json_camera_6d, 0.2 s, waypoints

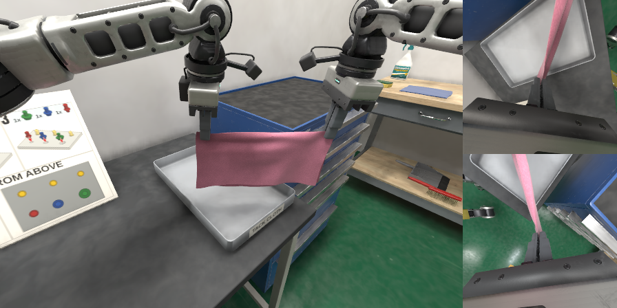R 211 -48 433, -7 79 60, -2 -61 80, 3. L -55 -45 427, -10 74 67, 2 67 -74, 2. Base. Camera 1215, 0 -85 -53
{"right": {"position": [0.211, -0.048, 0.433], "rotation": [-0.998, -0.038, -0.058, -0.023, -0.606, 0.795], "gripper": 0.003}, "left": {"position": [-0.055, -0.045, 0.427], "rotation": [0.995, 0.059, 0.078, 0.018, 0.673, -0.739], "gripper": 0.002}, "base": [0.000, 0.000, 0.000]}

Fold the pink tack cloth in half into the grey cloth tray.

{"right": {"position": [0.203, -0.048, 0.434], "rotation": [-0.992, -0.124, 0.029, 0.101, -0.623, 0.776], "gripper": 0.003}, "left": {"position": [-0.062, -0.062, 0.454], "rotation": [0.990, 0.138, 0.001, -0.098, 0.707, -0.700], "gripper": 0.002}, "base": [0.000, 0.000, 0.000]}
